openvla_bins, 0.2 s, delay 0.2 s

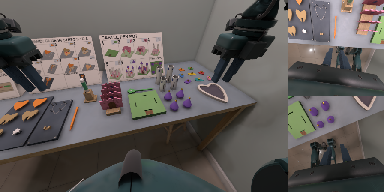R 249 -58 322, 0 75 66, 100 -6 7, 29. L -310 -27 285, -1 74 68, 100 -6 7, 23. Base. Head -5 42. Camera 403, 0 -74 -67

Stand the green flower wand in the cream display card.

128 128 128 128 128 128 66 137 122 134 128 119 114 53 128 128 128 128 128
